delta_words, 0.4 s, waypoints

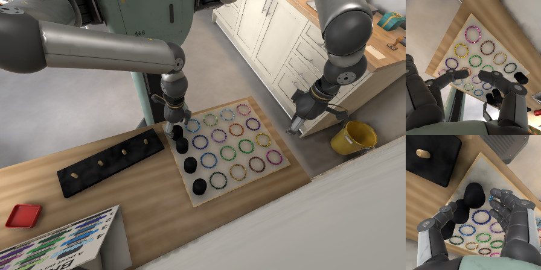R -47 623 392, -1 100 1, 42 -1 91, 64, tips 0 -42 145, 23 40 146, 0 40 146, -23 40 146. L 337 482 330, 0 100 -1, -53 -1 -85, 16, tips 0 18 129, 23 -103 129, 0 -16 130, -23 -103 129. Base. Camera 713, 8 86 50, 100 -9 0

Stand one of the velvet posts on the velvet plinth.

R right 1 down 42 away 3 tipnear 1 ccw 2 close 12t500507500i500493500m500493500r500493500 L right 0 tipaway 0 open 1t500500500i500499500m500500500r500499500 B500499500
